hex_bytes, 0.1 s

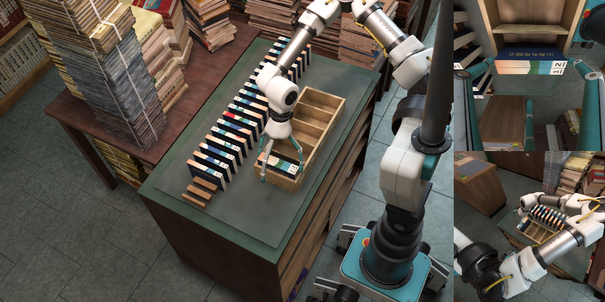R -34 1271 806, -18 94 -30, 51 -18 -84, 151, tips 0 -86 199, 76 48 199, -60 35 202. Base. Camera 1397, -12 81 57, 99 15 0

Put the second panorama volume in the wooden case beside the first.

7F48087DE8008008001C88008008008008008007F180F800800800800
